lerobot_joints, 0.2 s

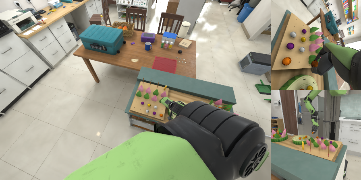R joints -37 41 102 -30 15, 283 -416 132, 3 -40 -92, 98 19 -5, 14, tips 15 26 124, 15 66 126, 6 45 63, -10 43 56. Torso joints 936. Base. Head -28 58. Camera 111 -33 896, 47 -25 -85, -47 -88 0
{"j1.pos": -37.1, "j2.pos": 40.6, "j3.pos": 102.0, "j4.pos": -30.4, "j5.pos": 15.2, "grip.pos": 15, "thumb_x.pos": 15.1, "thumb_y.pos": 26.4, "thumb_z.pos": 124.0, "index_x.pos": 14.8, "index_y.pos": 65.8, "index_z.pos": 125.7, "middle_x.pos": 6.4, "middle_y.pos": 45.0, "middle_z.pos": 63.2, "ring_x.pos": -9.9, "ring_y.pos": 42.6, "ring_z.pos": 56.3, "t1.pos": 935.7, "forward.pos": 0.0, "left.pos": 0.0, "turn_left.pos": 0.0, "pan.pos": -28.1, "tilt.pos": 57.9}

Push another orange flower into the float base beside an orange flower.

{"j1.pos": -41.5, "j2.pos": 48.9, "j3.pos": 96.5, "j4.pos": -22.4, "j5.pos": 24.6, "grip.pos": 0, "thumb_x.pos": 15.1, "thumb_y.pos": 32.4, "thumb_z.pos": 123.0, "index_x.pos": 15.8, "index_y.pos": 58.7, "index_z.pos": 123.6, "middle_x.pos": 6.4, "middle_y.pos": 45.0, "middle_z.pos": 64.2, "ring_x.pos": -9.9, "ring_y.pos": 43.3, "ring_z.pos": 55.5, "t1.pos": 935.6, "forward.pos": 0.0, "left.pos": 0.0, "turn_left.pos": 0.0, "pan.pos": -28.1, "tilt.pos": 57.9}
